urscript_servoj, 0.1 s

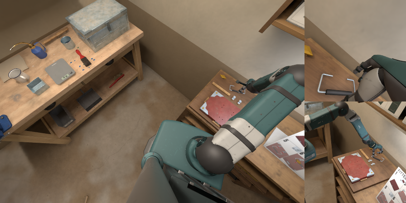R joints 24 64 87 -13 0, 661 -253 85, 7 -3 -100, 91 -41 8, 48, tips 15 5 126, 20 92 128, 5 43 94. Torso joints 821. Camera -9 196 907, 33 15 -93, 41 -91 0
servoj([0.4222, 1.1213, 1.5246, -0.2263, 0.0022])
rq_move(128)
set_thumb([0.015, 0.005, 0.126])
set_index([0.020, 0.092, 0.128])
set_middle([0.005, 0.043, 0.094])
set_torso([0.821])

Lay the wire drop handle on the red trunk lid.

servoj([0.4212, 1.1214, 1.5244, -0.2260, 0.0028])
rq_move(68)
set_thumb([0.015, -0.011, 0.123])
set_index([0.016, 0.104, 0.124])
set_middle([0.006, 0.043, 0.075])
